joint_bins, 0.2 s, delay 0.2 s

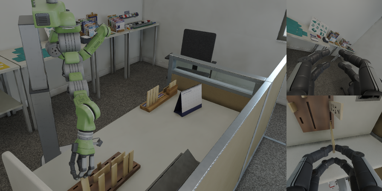R joints 92 25 44 38 17 -101 2, -4 -834 203, -27 -37 -89, 47 -85 21, 0, tips 19 -9 146, 18 7 146, -18 5 146, -18 -5 146. L joints 7 -25 67 91 73 105 -42, 422 480 452, 11 98 -15, 82 0 58, 20, tips 19 18 147, 18 -18 147, -18 -18 147, -18 18 147. Torso joints 721. Base. Camera -61 -1529 939, 36 80 -48, 92 -39 4

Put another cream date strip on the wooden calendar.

116 105 144 148 135 104 147 0 128 128 128 128 128 128 128 128 128 128 128 128 128 128 126 129 128 128 129 40 128 128 128 128 128 128 128 128 128 128 128 128 130 128 128 128
